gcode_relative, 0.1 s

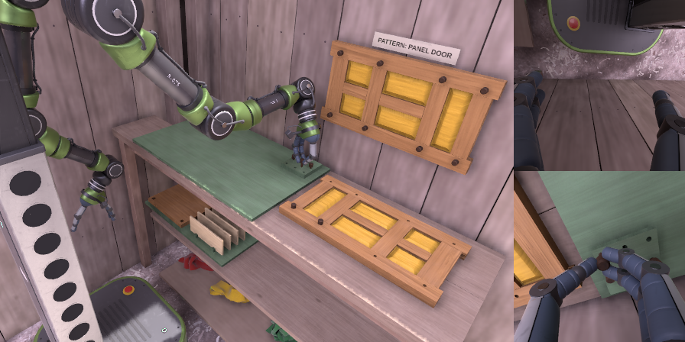R 649 -340 936, 1 3 -100, 26 97 3, 3, tips 0 -10 144, 12 12 146, -12 10 146. L 110 221 619, -17 0 -98, -98 0 17, 126, tips 0 75 145, 12 -74 147, -12 -74 147. Base. Camera -256 -940 1574, 62 56 -54, 69 -72 5

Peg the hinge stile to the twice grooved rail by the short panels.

T1 G91 G1 X-10.3 Y-24.9 Z0.1 A0.0 B0.0 C0.0 S0.0
